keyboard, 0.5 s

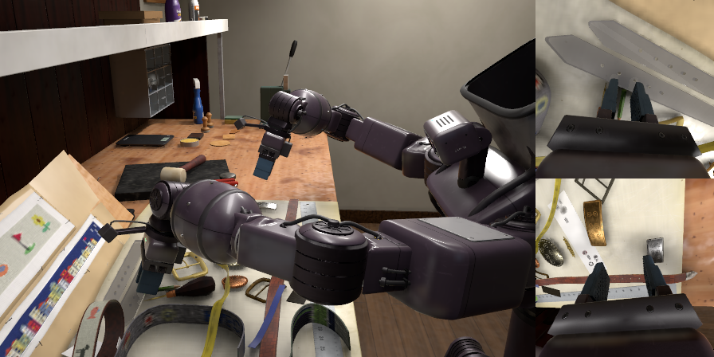R -15 384 1183, -34 93 -11, 10 16 98, 53. L -233 483 805, -34 94 -8, -28 -2 96, 23. Camera 532, 0 32 95, 100 1 0

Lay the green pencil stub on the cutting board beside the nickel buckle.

L> f2
